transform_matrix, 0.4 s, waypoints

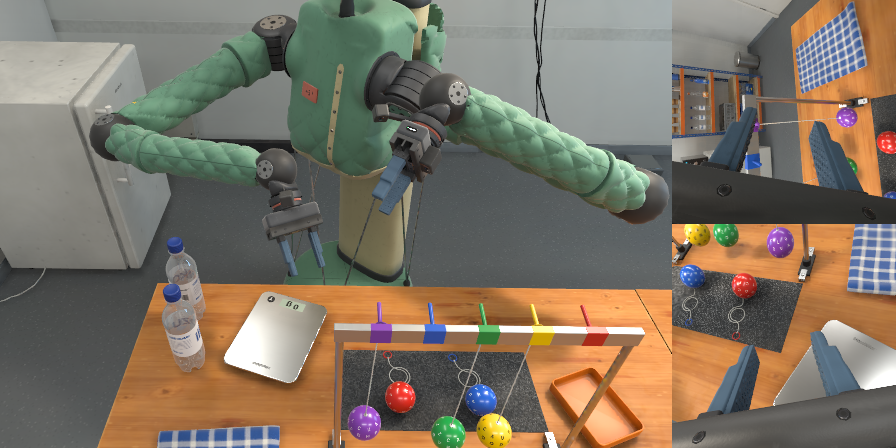R 581 338 213, 31 68 -67, 91 -41 0, 49. L 552 489 444, 86 5 -51, -51 -8 -86, 50. Camera 1118 856 962, -59 -48 -65, -64 76 1
right matrix: 0.272 0.912 0.307 0.581 0.611 -0.410 0.677 0.338 0.744 0.003 -0.669 0.213; gripper: 0.049
left matrix: 0.084 -0.506 0.858 0.552 -0.996 -0.077 0.052 0.489 0.040 -0.859 -0.511 0.444; gripper: 0.050

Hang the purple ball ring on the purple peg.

done
